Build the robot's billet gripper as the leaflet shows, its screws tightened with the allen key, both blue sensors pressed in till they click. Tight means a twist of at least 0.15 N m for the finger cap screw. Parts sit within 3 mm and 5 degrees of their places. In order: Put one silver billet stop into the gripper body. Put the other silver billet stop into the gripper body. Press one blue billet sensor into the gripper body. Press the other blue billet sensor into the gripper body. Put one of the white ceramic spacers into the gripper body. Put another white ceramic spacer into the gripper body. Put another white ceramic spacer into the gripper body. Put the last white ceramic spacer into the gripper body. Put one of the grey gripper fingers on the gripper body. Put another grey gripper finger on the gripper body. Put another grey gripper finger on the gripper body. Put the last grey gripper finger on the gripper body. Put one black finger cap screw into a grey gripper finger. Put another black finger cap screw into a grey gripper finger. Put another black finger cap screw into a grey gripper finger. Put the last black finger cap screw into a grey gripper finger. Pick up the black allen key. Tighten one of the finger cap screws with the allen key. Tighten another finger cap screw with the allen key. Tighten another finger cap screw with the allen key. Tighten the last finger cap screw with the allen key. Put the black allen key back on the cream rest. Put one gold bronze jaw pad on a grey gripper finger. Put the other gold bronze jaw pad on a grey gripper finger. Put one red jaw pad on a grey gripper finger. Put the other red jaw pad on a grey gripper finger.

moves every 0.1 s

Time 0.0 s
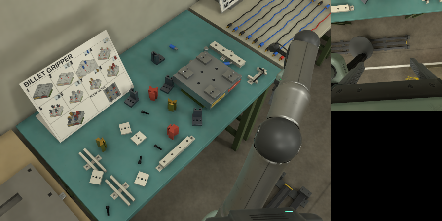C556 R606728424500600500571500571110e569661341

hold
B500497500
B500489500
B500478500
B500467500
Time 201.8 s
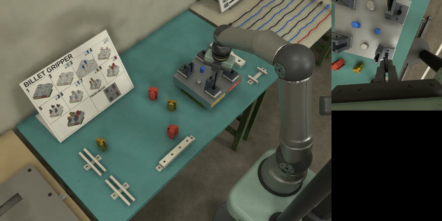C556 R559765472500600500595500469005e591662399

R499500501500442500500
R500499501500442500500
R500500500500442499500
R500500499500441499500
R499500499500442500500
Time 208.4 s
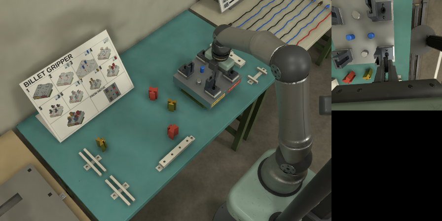C556 R558765472500600500579500439005e589663399

R500500500500442500500
R499500500500442500500
R500500500500442500500
R500500500500442500500
R500500500500442500500
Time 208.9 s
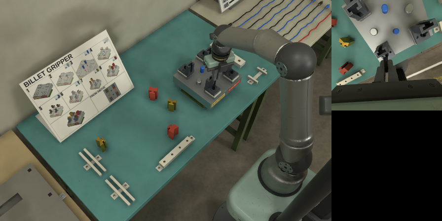C556 R558765472500600500590500545005e593662400

R500500500500442500500
R499500500500442500500
R499500500500442500500
R500500499500442500500
R500500499500442500500
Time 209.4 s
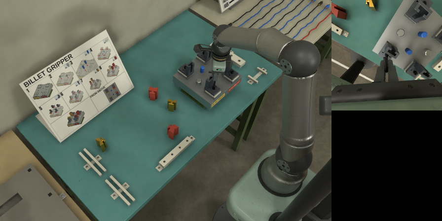C556 R558765472500600500499500600005e595662402

R500500499500442500500
R500500500500443500500
R501500500500448500500
R500501500500456500500
R500502500500474500500
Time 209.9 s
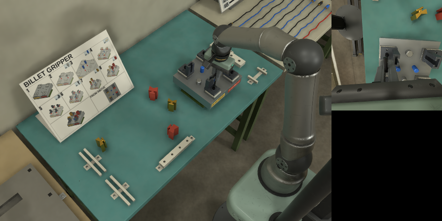C556 R558765471500600499415500553005e597662403

R500502500
R500502500
R499502500500500500500
hold
R500501499
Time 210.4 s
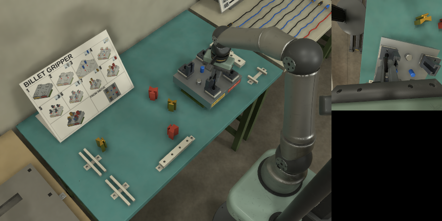C556 R558766471500600499411501546005e597662404

R501501499
R502501500
R501502500
R500503500500500500500
hold
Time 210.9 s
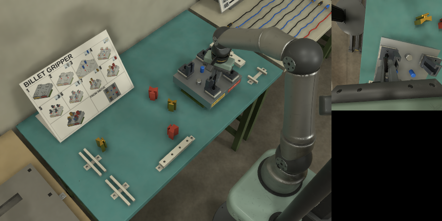C556 R558767471500600500411500546005e597662404

R500501500
hold
hold
R500501500500523500500e494500498
R500501500500546500500
R500501500500554499500
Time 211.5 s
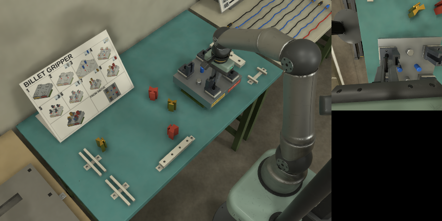C556 R558767471500600500432500573005e596662403

R500501500499557500500
R500501501499558500500
R500501500500558500500
R500501500500558499500
R500501500500558500500
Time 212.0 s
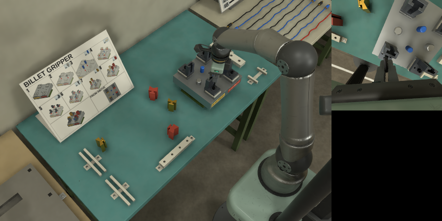C556 R558767472500600500524500597005e593662402

R501501500500559500500
R501501500500559500500
R501501500499558500500
R501501500499558500500
R501501500500558500500
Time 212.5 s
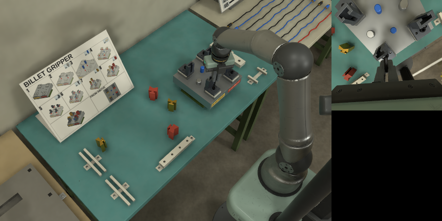C556 R558768472500600500600500510005e590663401

R501501500500558500500
R501501500500558500500e489502495
R501501500500558500500
R500501500500558499500
R500501500500559500500
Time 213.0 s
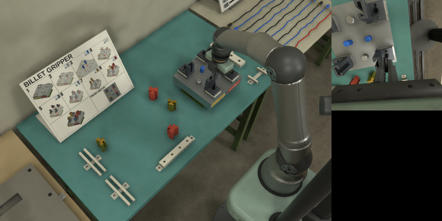C556 R559768472500600500562500421005e585663398

R500501499500558500500
R501501499500558500500
R500501499500558500500
R500501499500558499500
R500501500499558499500
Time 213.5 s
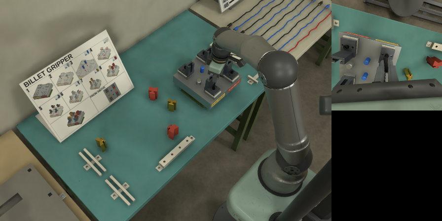C556 R559768471500600500446500416005e579665395

R500501500499553500500e481507493
R500501499500532500500
R500501499501511499500
hold
R501501500499500500500
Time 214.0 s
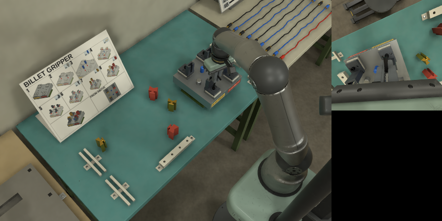C556 R558768471500600500412500453005e574667393

hold
hold
R500496500500497499500
R500492500500490499500
R501493500500471500500
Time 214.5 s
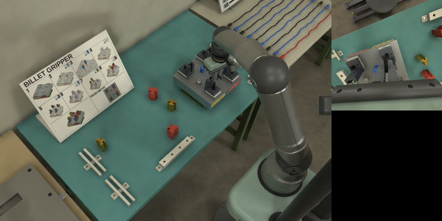C556 R558767471501600500413500450005e575666393

R501498500500452500500
R500500501500443500500
R500500501500442500500
R500499501499442501500
R500499500499442500500
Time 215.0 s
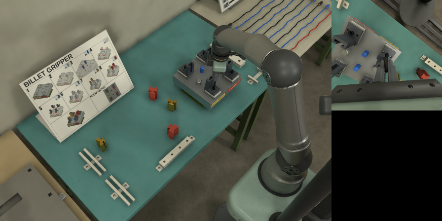C556 R559765472500600500502500400005e583664396

R500500500500442500500
R499500500500442500500
R499500500500442500500
R500500501500442500500
R500500500500442500500
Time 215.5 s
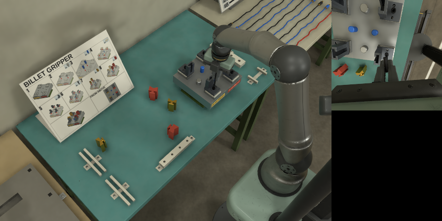C556 R558765472500600500585500448005e589663399

R499500500500442500500
R499500500500442500500
R500500500500442500500
R500500500500442500500
R499500500500442500500
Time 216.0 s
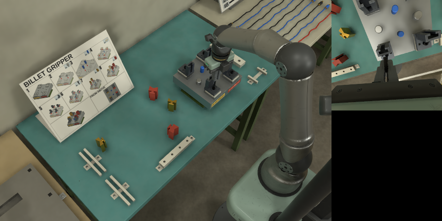C556 R558766472500600500578500562005e592662400

R499500500500442500500
R500499499500442500500
R500499499500442500500
R500500499500442500500
R500501500500442500500
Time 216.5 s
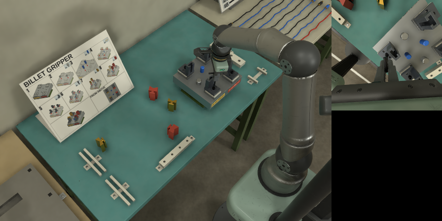C556 R558765472500600500478500598005e595662402

R501500500500442500500
R500500500500448500500
R500501499500457500500
R500502499500474500500
R500503500
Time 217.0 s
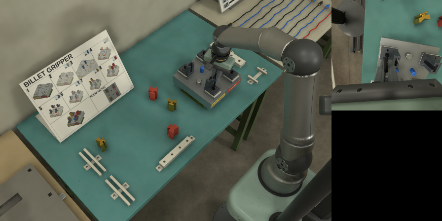C556 R558766471500600499413500550005e597662403

hold
R499502501
R500501500
hold
R501500499
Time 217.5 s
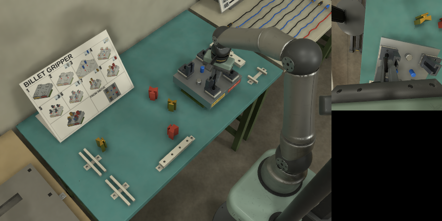C556 R558767471500600499412500547005e597662404

R501501500
R501502500500499500500
R500503500
hold
R500501500
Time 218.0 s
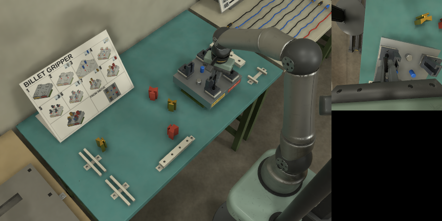C556 R558768471500600500411500546005e597662404

hold
hold
R500501500500523500500e494500497
R500501500500546500500
R500501500500555499500
R500501500499557500500
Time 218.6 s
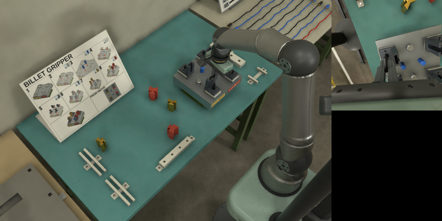C556 R558768471500600500450500587005e594662403

R500501500500558500500
R500501500500558500500
R500501501499558500500
R500501501499558500500
R500501500500558500500
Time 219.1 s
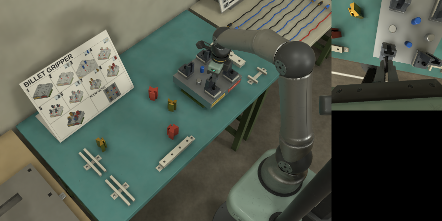C556 R558768472500600500555500583005e591663402

R501501500500559500500
R501501500500559500500
R501501500499558500500
R501501500500558500500
R501501500500558500500e489502495
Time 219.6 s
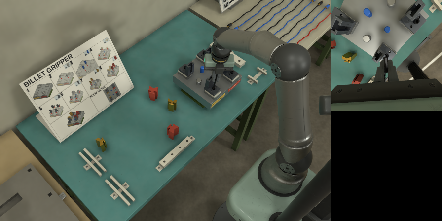C556 R558768472500600500599500486005e588663400

R501501500500558500500
R500501500500558500500
R500501499500558500500
R500501499500557500500
R500501500500547500500
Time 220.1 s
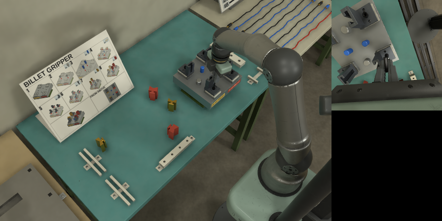C556 R559768472500600500542500409005e583664397

R500501500499536500500
R500501500500532500500
R500501499500531500500
R500501500500532500500
R500501500500530500500
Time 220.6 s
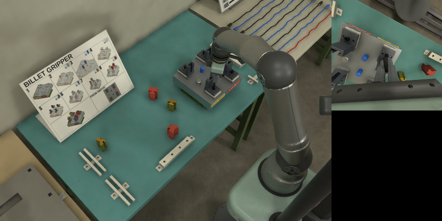C556 R559768472500600500469500405006e579665395

R500501500500521500500
R500501500500512500500
R500501500501506500500
hold
hold
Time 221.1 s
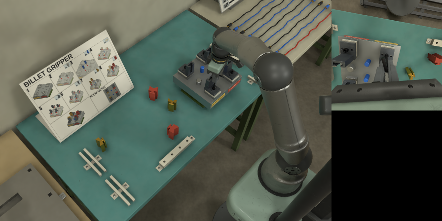C556 R559768471500600499449499414006e577666395

R501500500501493500500
R501499500501485500500
R501491500500483500500
R500481500500481500500
R500473501500471500500
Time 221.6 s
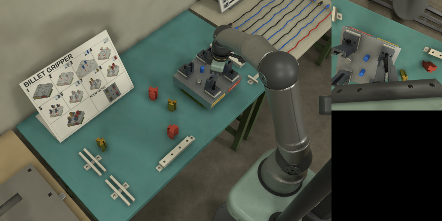C556 R559764472500600500472500404006e582664394

R499471501500460500500
R497472503500453500500
R496475504500450499500
R493479507499449499500
R490482509499448500500
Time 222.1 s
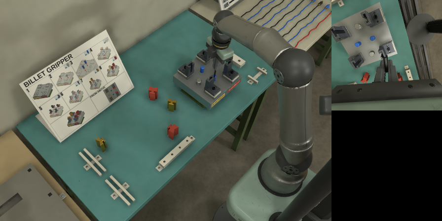C556 R557749473501600500557500418005e589662394

R488485512500448500500
R487487513500449500500
R485489514500448500500
R484491515500448500500e488507513
R484493516500448500500
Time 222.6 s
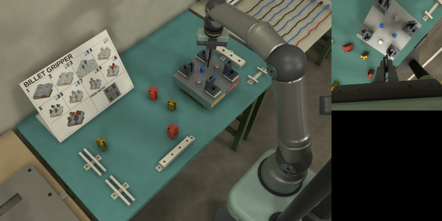C556 R549742481500600500600500503005e585664400

R484495516500448500500
R484496517500449500500
R484497516500449500500
R483498516500448500500
R483499517500448501500
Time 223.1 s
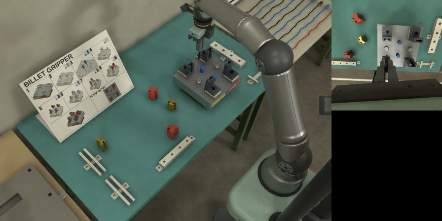C556 R540740490501600500552500585005e581669410

R483502517500448501500
R484505516500448500500
R485508515500448500500
R487512513500449500500
R490517510500449500500
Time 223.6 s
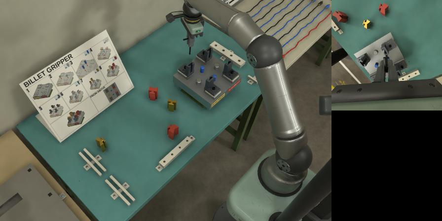C556 R532744498501600499457501590005e578676422

R493521506500449501500e499507510
R496523504500453501500
R498522501500459500500
R500520501500472500500
R500517500500485500500
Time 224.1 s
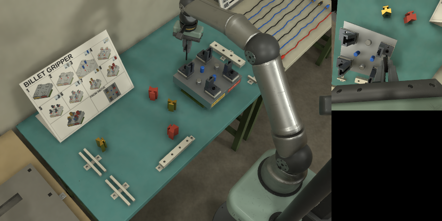C556 R529755500501600499406501535005e578679427

R500510500500493501500
R500504500
hold
R500500500
hold
R500500500
R500501500
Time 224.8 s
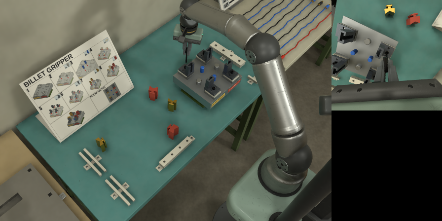C556 R529758500500600499403500526005e579679427

R500507500501498500500
R500512500501495500500
R499514500500495500500
R500513500500496500500
R500508500
